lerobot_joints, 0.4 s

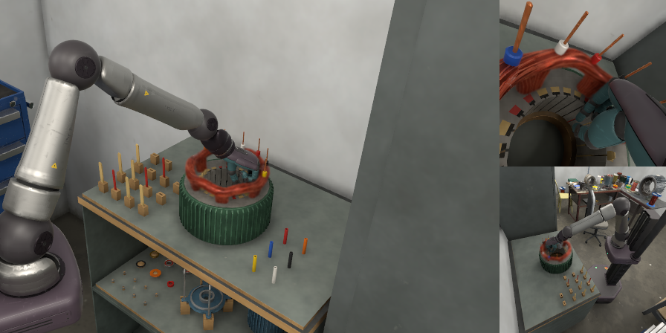R joints -36 34 -26 94 -10 20 36, 626 128 123, 3 -3 -100, 99 -15 3, 0, tips 15 38 124, 16 55 125, 6 44 74, -10 40 66, -22 39 59. Torso joints 638. Base. Camera 18 -918 951, 43 72 -54, 88 -47 7
{"j1.pos": -36.4, "j2.pos": 34.1, "j3.pos": -26.4, "j4.pos": 94.3, "j5.pos": -10.4, "j6.pos": 20.1, "j7.pos": 35.5, "grip.pos": 0, "thumb_x.pos": 15.4, "thumb_y.pos": 37.6, "thumb_z.pos": 123.9, "index_x.pos": 16.3, "index_y.pos": 55.1, "index_z.pos": 125.3, "middle_x.pos": 5.7, "middle_y.pos": 43.6, "middle_z.pos": 74.5, "ring_x.pos": -10.1, "ring_y.pos": 40.2, "ring_z.pos": 65.6, "little_x.pos": -21.7, "little_y.pos": 39.4, "little_z.pos": 59.3, "t1.pos": 638.1, "forward.pos": 0.0, "left.pos": 0.0, "turn_left.pos": 0.0}

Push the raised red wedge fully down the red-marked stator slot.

{"j1.pos": -35.2, "j2.pos": 32.0, "j3.pos": -24.9, "j4.pos": 93.2, "j5.pos": -10.0, "j6.pos": 24.2, "j7.pos": 33.7, "grip.pos": 0, "thumb_x.pos": 15.2, "thumb_y.pos": 36.9, "thumb_z.pos": 123.9, "index_x.pos": 16.3, "index_y.pos": 57.1, "index_z.pos": 125.3, "middle_x.pos": 5.5, "middle_y.pos": 44.0, "middle_z.pos": 76.3, "ring_x.pos": -10.2, "ring_y.pos": 40.2, "ring_z.pos": 65.4, "little_x.pos": -21.0, "little_y.pos": 39.5, "little_z.pos": 58.6, "t1.pos": 637.3, "forward.pos": 0.0, "left.pos": 0.0, "turn_left.pos": 0.0}
